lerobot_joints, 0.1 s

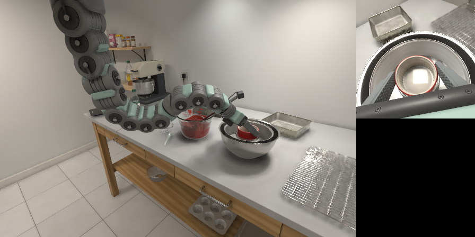R joints 51 3 -12 31 -3 -31 150, 570 -388 1007, 64 -34 -69, -47 -88 0, 89. Torso joints 407. Base. Camera -175 -658 1391, 67 63 -40, 67 -74 -5
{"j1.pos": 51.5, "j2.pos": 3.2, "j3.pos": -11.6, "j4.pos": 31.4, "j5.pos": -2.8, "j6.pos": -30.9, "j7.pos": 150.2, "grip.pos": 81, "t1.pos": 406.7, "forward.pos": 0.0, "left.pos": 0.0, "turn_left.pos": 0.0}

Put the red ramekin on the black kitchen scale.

{"j1.pos": 51.3, "j2.pos": 3.3, "j3.pos": -11.6, "j4.pos": 31.6, "j5.pos": -3.0, "j6.pos": -31.3, "j7.pos": 150.3, "grip.pos": 72, "t1.pos": 406.8, "forward.pos": 0.1, "left.pos": 0.0, "turn_left.pos": 0.0}
